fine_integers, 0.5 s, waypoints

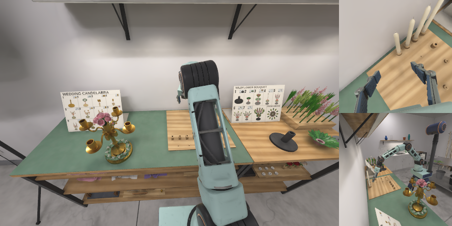R 727 -32 165, 36 -17 -92, -43 -90 0, 100. Base. Camera 5 131 676, 76 -3 -64, -4 -100 0
72736,-3152,16460,29226,-6550,6040,10049,0,0,0

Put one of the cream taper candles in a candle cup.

75160,-7260,14460,28817,-7562,6164,10050,-64,-1,1
